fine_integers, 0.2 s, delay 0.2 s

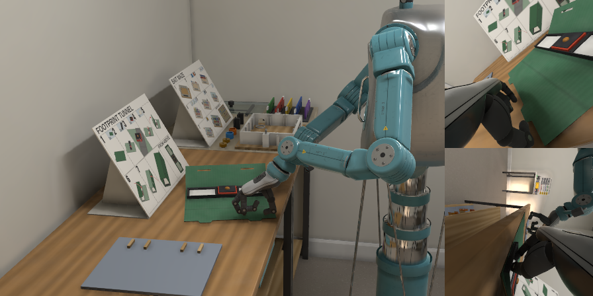R 423 165 17, 72 34 -61, -34 93 12, 0, tips 12 37 124, 16 58 126, 6 44 74. L 374 369 15, 0 0 -100, -91 -40 0, 29, tips 16 -17 107, 16 -77 107, 6 -43 74. Base. Camera -154 1827 733, 37 -87 -32, -92 -38 -3
42340,16528,1669,-3242,22197,3191,0,1234,3653,12391,1577,5773,12572,626,4353,7408,37409,36883,1545,-26304,17130,-39,2856,1568,-1670,10663,1609,-7716,10742,623,-4337,7393,0,0,0

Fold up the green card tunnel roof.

42499,16268,833,-3230,22343,3090,261,2234,3258,12491,1506,5803,12549,623,4357,7445,37322,36949,-862,-26330,17096,-35,2910,1550,-1659,10697,1571,-7763,10725,625,-4324,7383,0,-1,0
